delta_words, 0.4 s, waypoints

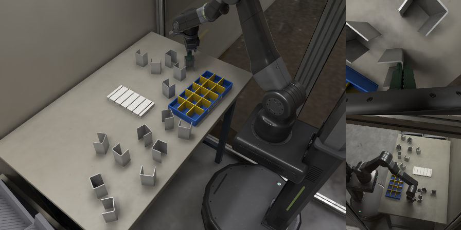R 85 898 1181, 0 100 0, -12 0 99, 2. Base. Camera 960, 0 75 66, 100 0 0

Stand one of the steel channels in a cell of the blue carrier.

R right 8 up 84 near 9 ccw 3 close 2 B500500500
